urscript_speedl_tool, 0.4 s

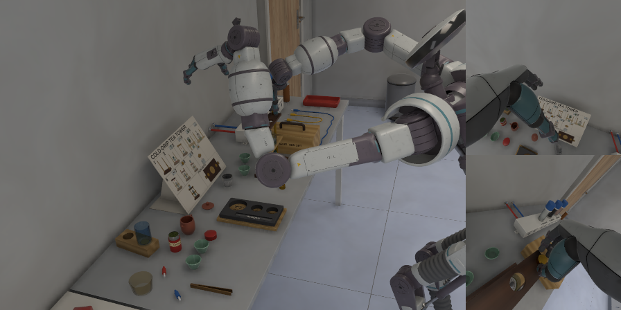R 118 912 2134, 2 100 -1, -8 1 100, 28, tips 19 34 151, 34 85 155, 8 79 151. L -144 586 1747, -13 77 62, 98 0 20, 119, tips 21 14 152, 30 -130 154, 6 -130 154. Base. Camera 1189, -4 47 88, 100 8 0

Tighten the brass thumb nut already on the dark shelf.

speedl(in_tool([-0.002, -0.007, 0.001, -0.01, -0.01, -1.84]), a=5) # right
rq_move(191) # right
set_thumb([0.000, -0.004, 0.002]) # right
set_index([0.000, 0.000, 0.000]) # right
set_middle([0.000, 0.006, 0.003]) # right
speedl(in_tool([0.000, 0.000, 0.000, 0.00, 0.00, 0.00]), a=5) # left
rq_move(0) # left
set_thumb([0.000, 0.000, 0.000]) # left
set_index([0.000, 0.000, 0.000]) # left
set_middle([0.000, 0.000, 0.000]) # left
set_base([0.000, 0.000, 0.000])
